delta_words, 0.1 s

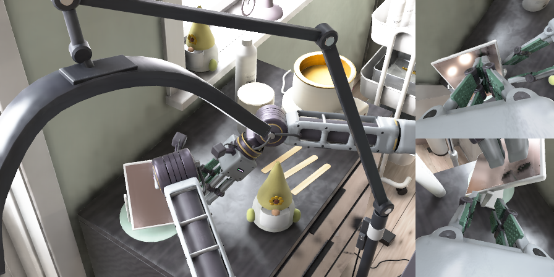R -28 978 875, -66 74 -13, -18 2 98, 36. L -100 918 863, -11 75 66, 99 1 16, 0. Camera 1064, -1 68 73, 100 2 0

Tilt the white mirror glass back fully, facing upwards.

R up 1 open 25 L right 3 up 28 near 25 tipaway 0
